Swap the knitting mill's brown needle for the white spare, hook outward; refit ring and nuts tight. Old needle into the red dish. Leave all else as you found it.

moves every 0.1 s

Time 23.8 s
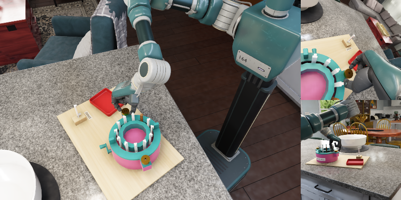C549 R478653373501600496410503543019t515523624i515570625m506543572r490541563l479540557e493578445

R502500500501515499500m500500502r500500502l500499502
Rm500500502r500500502l500500502
hold
Rr500500502
hold
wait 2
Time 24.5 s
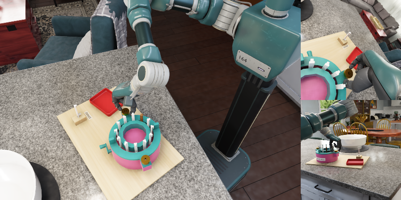C549 R478653373501600497414503550019t515523625i516571625m506543574r490541566l478539559e493578441

R502500499
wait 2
R501499500
hold
Rt500505500i499496500
hold
R501499500500498500500i500496500
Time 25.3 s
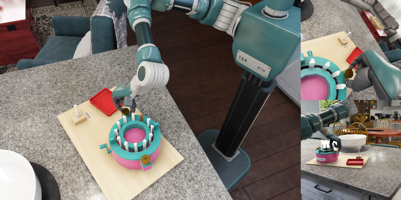C549 R478654373501600497414503550014t515526625i515568625m506543574r490541566l478539559e493578441

R502499500500495500500t501505499i501496499r500500499
R502499500499486501500t501510498i502491498m500500497r500500497l501500498
R502499500499473502500t501515496i502486496
R501499500499460502500m500500497r500500497l501500497
R501499500500452502500m500500497r500500497
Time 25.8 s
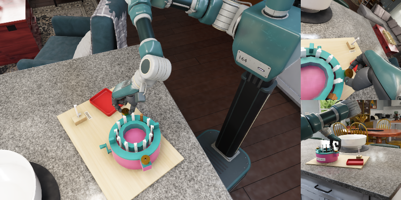C549 R478654373502600496401502517010t515530624i516566625m506543571r490541563l479539557e493578450

R501499500500447502500t500511497i501488497m500500497l500500498e502507550
R501499500499446503500t500510497i501490497m500500497r500500497l500500498
R501499500499448503500t500509498i501491498m500500497l500501498
R501499500499452502500t500507498i501493498m500500497r500500497l500501498e506511537
R501500500499456502500t500505499i501494499m500500497l500501498
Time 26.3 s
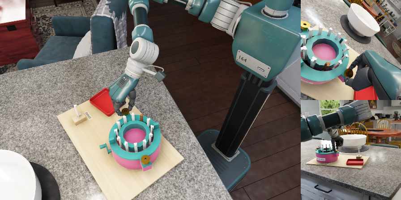C549 R478654374501600498427499432010t516530624i515566625m506543566r491540559l479540553e495583473

R501499499498465502500t499504499i501494499m500501498r499501499l500501499
R501499499499474501500i501495499m500501500
R501499499499485501500t499503499l500500501
Rt499503499i500497499m500500502r500501501
Rm500500503r500500502l501499502
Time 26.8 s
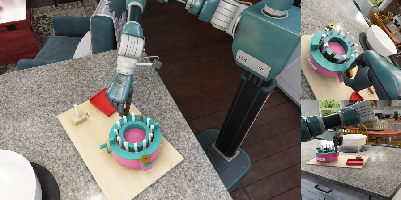C549 R478654374501600496459497409012t515528624i515566625m506544565r490541558l478541553e496585478

Rt500507499i501494499
Rt500506499m500500501r500500501
R501500500500501500500t500502500i500498500m500500499r500500499l500501499
R501500500501503499500t500499500i500501500
R502500500501506499500t500498500i500502500m500500499e500497498
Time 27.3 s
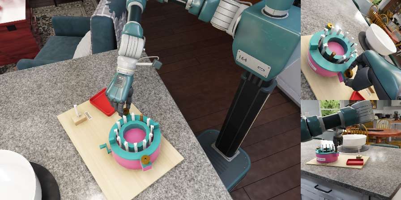C549 R477654374502600497456498410013t516527625i515567626m506544566r490541559l478541553e496585478

R502500500500511500500t500498500i500502500
R502500500500522500500t500497500i500503500
R502500500501534498500t500497500m500500502r500500502l500499501
R503499499501544498500m500499505r500500503l500498503e495490474
R502499499501550498500m500500506r500500504
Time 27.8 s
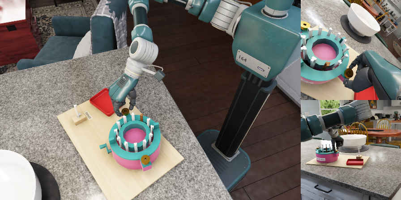C549 R478654374502600497416500445018t515524625i515570626m506543570r490541561l478539555e495582472

R502499499501553498500i500501500m500500502l501499503
R502499499501553498500m500500502r500500502l501499502e496489450
R502499499501553498500m500500502r500500502l501500502
R502500500501552498500
R502500500501542498500m500500502l500500501
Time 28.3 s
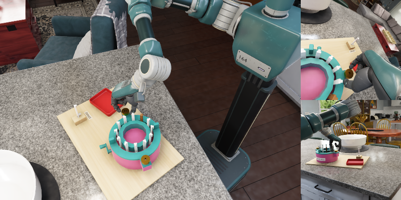C549 R478653373501600496406503534019t515523625i515571626m506543573r490541565l479539558e493578448

R502500500501529499500r500499501l500500501
R502499501501515499500
hold
R502500500
hold
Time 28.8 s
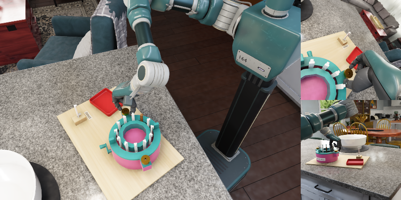C549 R478653373502600496414503551019t515523625i515571626m507543574r490540566l479539559e493578441

hold
hold
R501499500500499500500t500505500i500495500
R501499500500498500500
R501499500500496501500t500503499i500497499
R502500500500492501500t500507498i500493498m500500499r500500499l500501499
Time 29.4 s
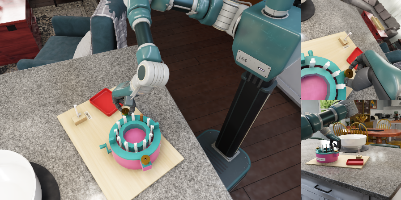C549 R478653373502600497412503548013t516527624i516567625m507543574r490540566l479539559e493578442

R502500500500480501500t500512497i501488497m500500497r500500497l501500498
R501499500499467501500t501514497i502486497l501500497e500497528
R501499500499456502500m500500497r500500497l501501497
R501499500499449502500i502487496m500500497r500500497l501500497
R501499500499446503500t500511497i501490497m500500497r500500497l500500498
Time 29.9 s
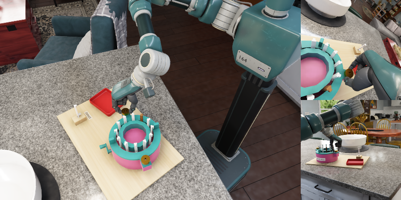C549 R478653373502600497401502489010t516529624i515565625m507543570r490540562l479540555e493578457

R501500500499446503500t500507498i501493498m500500497r500500497l500500498e505512550
R502500500499450503500t499505499i501495499m500500497r500501497l500501498
R501500500499455502500t499504499i501496499m500500497
R501500500499462502500m500501498r499502499l500501500
R501499500499469502500m500501500
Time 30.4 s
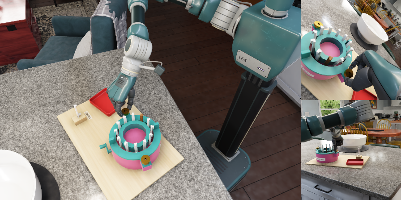C549 R478654374501600497442498419011t516529624i515566625m507544565r490541558l479540553e496583476

R501499499499479501500t499506498i501493498e502501507
R501499499500489500500t499508498i501490497m500500499r500501499l500500499
Rt499510497i501489497l500501499
Rt500513497i502487497m500501498r500501498l500501499
Rl500501499
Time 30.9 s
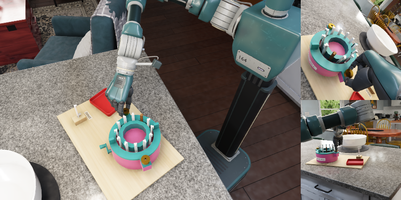C549 R478654374502600497459498409011t516529624i515565625m507545564r490543557l478542552e496583477

R501499500499501501500t500507498i501493498
R501500500500502501500t500501500i500499500m500499501r500500501l500499501
R501500500500504500500t500499500i500501500l500499501
R501500500500507499500t500498500i500502500
R502500500500515499500t500498500i500502500
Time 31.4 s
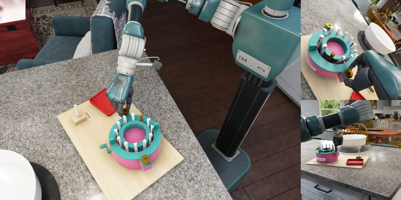C549 R477654374502600496454497411014t516527624i516567625m507544564r490543557l478541552e496583477

R502500500501527499500t500498500i500502500
R503499499501538499500
R503499499501546498500t500498500m500500502r500499501l501500501
R502500499501551498500i500501500m500499504r500500502l501499502e494488460
R501500500501554498500m500499504r500500502l501499502
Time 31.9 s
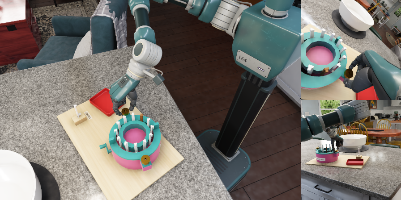C549 R478654374502600496408500460017t516524624i516569625m507544567r490542559l478541553e494580466

R502499500501554498500t500499500m500500505r500500503l501498503
R502499500501554498500i499501500m499500505r500497504l501498503
R502500500501548498500r500498505e501496455
R502500500501536498500t500499500m500500502l500500502
R503500500501523499500m500500502
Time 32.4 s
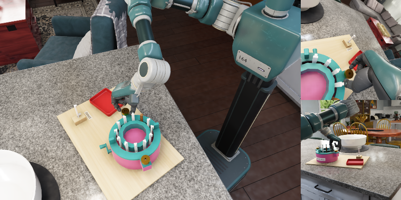C549 R478653373501600496409503542018t515524624i515571625m506543573r490540564l479538557e493577444

Rr500500502l500500501
Rr500500501l500500501
R501499500l500500501
R501499500500500500500m500501500
hold
Rt499502500i500497500
Rt499504500i500495500
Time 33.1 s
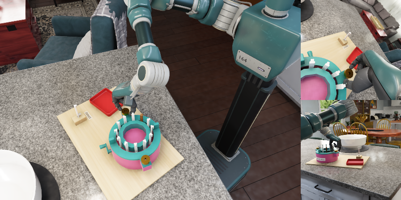C549 R478653373501600496414503550018t515523624i515570626m506544574r490540566l478539559e493577441

R501499500500499500500t500504500
R501499500500497500500t500502500i500497499
R502500500500493500500t501506499i501492498m500500499r500500499l501501499
R502500500500481501500t501512497i502487496m500500497r500500497l501501498
R502499500500467502500t501513496i502486496l501501497
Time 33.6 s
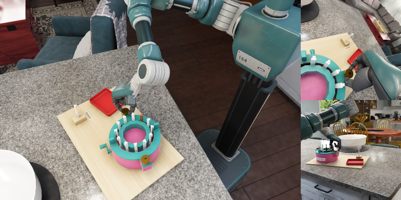C549 R478654373502600497408503539011t515528624i515565625m506544573r490540565l479539558e493577444

R501499500499456502500m500500497r500500497
R501499500499450502500t500512497m500500497r500500497l500500498
R501499500499447502500m500500497r500500497l500500498e503508551
R502499500499446503500m500500497r500500497l500500498
R502499500499450503500
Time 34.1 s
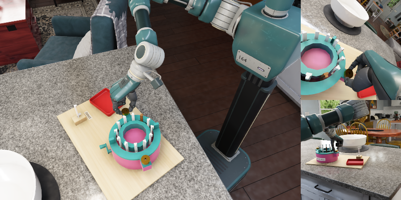C549 R478653373502600497411500454010t516529624i515565625m506544568r490540560l479540554e494580467

R501499500499455502500m500500497r500501497l500501498
R501499500499460502500t500510498i502487497m500500497e505506521
R501499500499468502500t500509498i502488497m500500497l500501498
R501499500499478501500t500508498i502489497m500501498r500501499
R501500500499489500500t499505499i501492498l500501499
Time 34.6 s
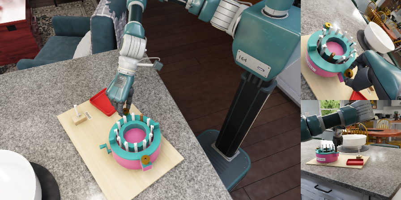C549 R477653374501600497456498410011t516529624i515565625m507544564r490541557l478541551e496583477

Rt499503499i501494498r499501499
Rt499502500i501495499m500500501r499501500l500500501
Rt499502499i501496499m500499502r500500502l501499502
Rt499505499i501493498m500499503
Rm500500501r500500501
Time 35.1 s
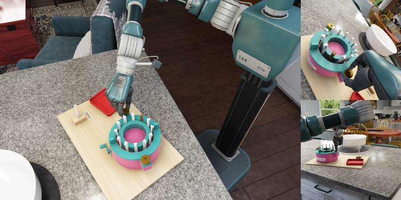C549 R477654374502600496459497409011t516528624i515565625m507544565r490542558l479541553e496584478

R502500501t499508498i501490497r500501499l500500499
Rt499511497i502487496m500501498r500501498l500501499
Rl500501499
Ri502486496l500501499
Rm500500499r500500499
Rt500509498i502488497
Rt500504499i501495499
R502500500501502500500t500499500i500501500m500500501r500500501
R502500500501505500500
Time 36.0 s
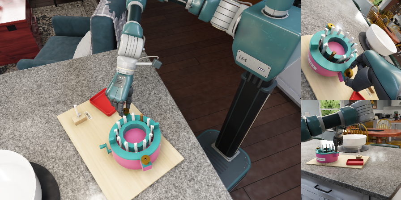C549 R477654374502600496458498410012t516529624i515567625m507545563r490543557l478542551e496584478

R502500500500509500500t500498500i500501500
R502500500500520499500t500497500i500502500e498504498
R502499500500531499500
R502499499501542498500
R502499499501549498500
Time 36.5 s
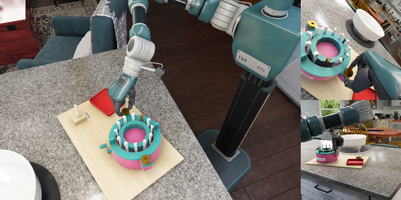C549 R478654374502600497424499435017t515526624i515570625m507545564r490543557l478542551e495584473

R502499498501553498500
R502499499501553498500t500499501i500501500m500499504r500498503l500500503
R502499499501553498500t500498501m500499507r500498505l501498505
R502500500501553498500m500499507r500499504l501498506e499495451
R502500500501544498500t500499500m500500505
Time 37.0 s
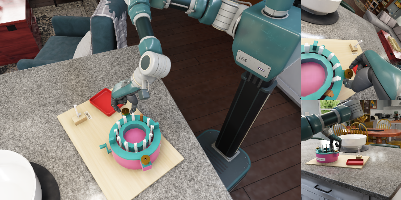C549 R478654374501600496403502523018t515524625i515571625m507543570r490541562l479540556e492580450

R502499499501531499500r500500502l500500502e503494471
R502499500501517499500t500499500m500500502l500500502
Rr500500502
Rr500500502l500499501
R502500500500500500500
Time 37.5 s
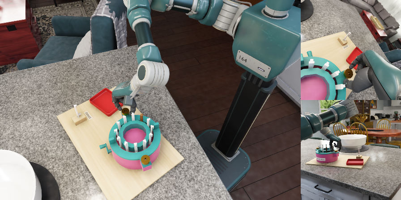C549 R478653374501600496414503550019t515523625i515571625m507543574r490541565l479540559e493579442

Rr500500502
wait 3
R501499500
R501499499
hold
hold
R502499500
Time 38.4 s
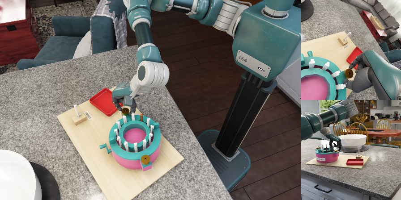C549 R478653373501600496414503550019t515523625i515571625m507543574r490541566l478539559e493579442

hold
Rt500505500i500495500
Rt500504499i500496499r500500499
R501499500500498500500t500501500i500499500
R501499500500496500500t500502500i500498500
R502499500500489501500t500507499i501493499m500500499r500500499l501500499
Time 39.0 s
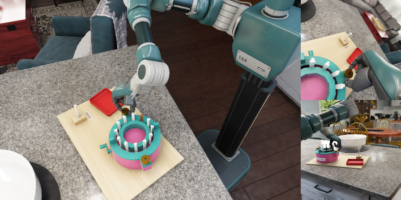C549 R478653373502600496412503547013t515527624i515567625m507543574r490541566l478539559e493579442

R502500500500476501500t501512497i502487497m500500497r500500497l501500497
R501500501500463502500t501513496i502486496
R501499501499453502500t501513497i502486496m500500497r500500497l501500497e500502545
R501499500499448502500t500513497m500500497r500500497
R501499500499445502500m500500497l500500498
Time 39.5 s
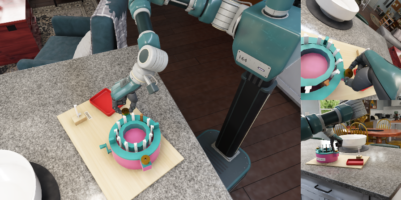C549 R478653374502600497403501474010t516529624i516565625m507543569r491540561l480539555e493580459

R502499500499447503500t499511497i501489497m500500497r500500497l500500498e506511548
R502499500499451503500t499508498i501491498m500500497l500500498
R502500500499455502500t499506498i501492498m500500497r499501497l500501498
R501499500499463501500t499503499i501493498
R501499500498472501500t499502500i500495499m500501499r500501499l500501500
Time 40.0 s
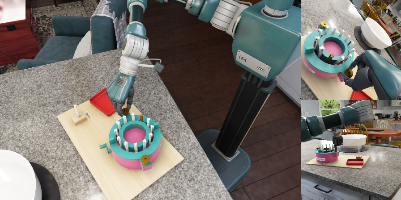C549 R478653374501600497450498414011t516529624i515566625m507544565r490541557l479540552e496584477

R501499499499483501500i500493498m500501501r500501501
Rt499506499i501491498m500501500r500501500l500501500
Rt499505498i501493498
R501500500t499505499i501494499
Rt499504499i501495499m500500501r500500501l500500501
Rt499506499i501492498
Rt500504499i501495499
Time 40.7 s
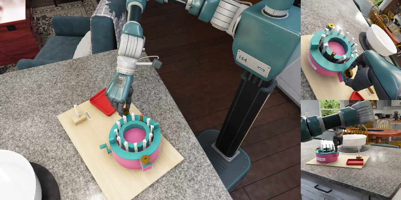C549 R478653374501600497459497409011t516529624i515566625m507545565r490542559l478541553e496585478

R501500500500501500500t500501500i500499500m500500499r500500499l500500499
R502500500500504500500t500499500i500501500
R502500500500507500500t500498500i500502500e500497497
R502500500500514499500t500497500i500502500
R502500500500525499500t500497500i500502500
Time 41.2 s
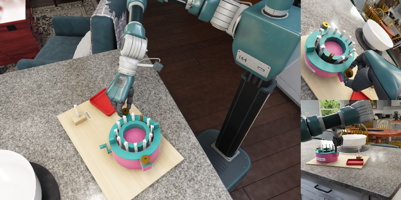C549 R477654374502600497445498416016t516526624i515569626m507545564r490542558l478541552e496584477

R502499500501537499500t500497500i500502500
R502499499501546498500m500500502r500500502l500500501e494491471
R502499498500551498500
R502499499500553498500m500499505r500500503l501498503e495487453
R502499500501554498500t499499500m499499505r500500503l501499503
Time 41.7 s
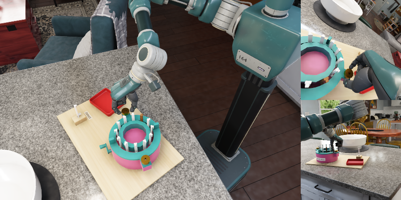C549 R478653374502600496401501485018t516524624i515570626m507544568r490542560l478540554e493580462

R502499500502554498500m499500506r500500503l500500502
R503500499502549498500m500500502l500500502
R502500499501537498500m500500502r500500502
R502500500500524499500m500500502r500500502l500500502
R502500501500512499500
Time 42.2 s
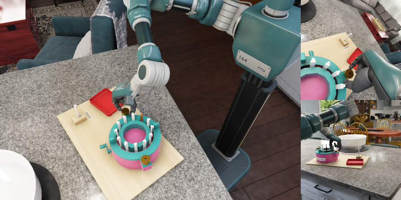C549 R478653373501600496413503550019t515523624i515571626m506543573r490542564l478540558e493579443

Rr500499501l500500502
R502499500m500500501r500499501
hold
Rt500504500i500495500r500499501l501499501
R501499499500499500500t500505500
R501500499500498500500t500501500i500498499
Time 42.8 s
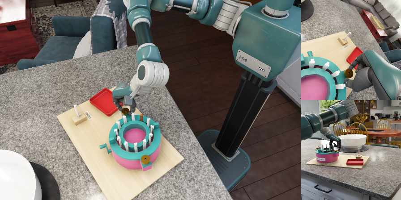C549 R478653373502600496413503550013t515527624i515567626m506543574r490540566l479539560e493579442

R502500500500496501500t500505499i500493498m500500499r500500499l500500499
R502500500500489501500t501510498i502489497m500500497r500500497l500500497
R502499500500475501500t501514496i502486496l501500497e500497520
R501499500500462501500t501512497m500500497r500500497l501501497
R501498500499453502500m500500497r500500497l501501497
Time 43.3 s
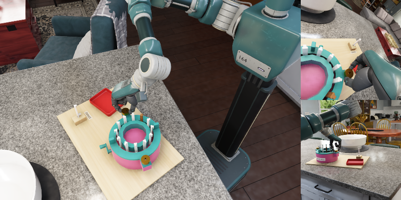C549 R478653373502600497401502511010t516529624i515565625m506543570r490540562l479539556e493578449

R501499500499448502500i502486496m500500497r500500497
R502499500499446503500m500500497r500500497l500500498e504509552
R502499500499447503500m500500497r500500497l500500498
R502499500499451502500
R502499500499455502500t500511497i502487496m500500497r499501498l500501498
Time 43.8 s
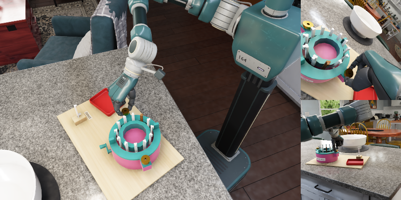C549 R478654374502600497430499428010t516529624i515565625m507543566r491540558l479540553e495583473

R501499500499463502500e505504520
R501499500499472501500t499510498i502487497m500501498r500501499
R501499499499484501500
R501499500t499509498i502488497m500501499r500502499l500501499
Rt499507498i501491498
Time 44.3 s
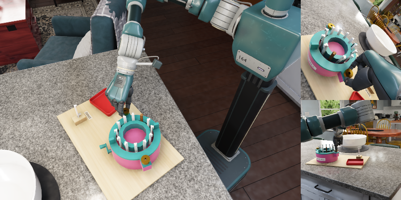C549 R477653374501600496459497409011t516529624i515565625m507545563r490542556l478542551e496584478

R502499500500500500500t499504498i501494498
Rt499502499i501495499m500500501r500500501l500500501
Rt499502500i500496499
R501499500500501500500t500501500i500498500
R502499500500502500500t500501500i500499500m500500499r500500499l500500499
R502500500500505500500t500499500i500501500
R502500500500509499500t500498500i500501500
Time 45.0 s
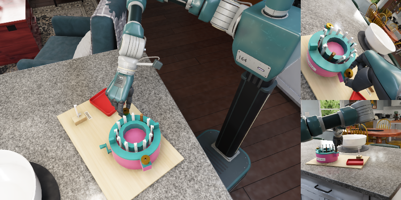C549 R478653374501600496454497411014t515527624i515567626m507545563r490542556l478542551e496584478

R502500500500520499500t500497500i500502500
R502500500501531499500t500497500i500503500
R502499499501542498500
R502499499501549498500e494488464
R502499499500553498500t500499500m500499504r500500503l500500501
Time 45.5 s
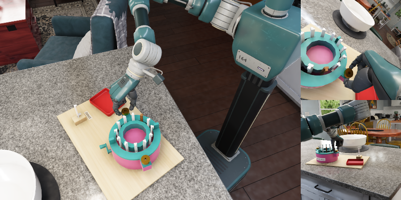C549 R478653374502600497409500458018t515524624i515570626m507545563r490542556l478542551e494581469

R502499499501553498500m500499506r500499504l501498505
R502499499501553498500t500499500m500500506r500498507l501499504
R502500500501553498500m500500506l501497504e500494449
R502500500501544498500m500500502r500500504l501498503
R502500500501531498500m500500502r500500502
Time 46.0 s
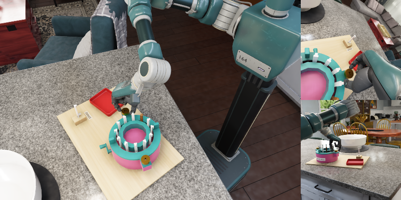C549 R478653373501600496409503541019t515523624i515571626m507544571r490540564l479538557e493577445

R502500501501517499500m500500502r500500502l500500502
R502499500501507500500
Rm499500502
Rl500501501
Rt500501500i500496499
Rt500504500i500495499m500500501
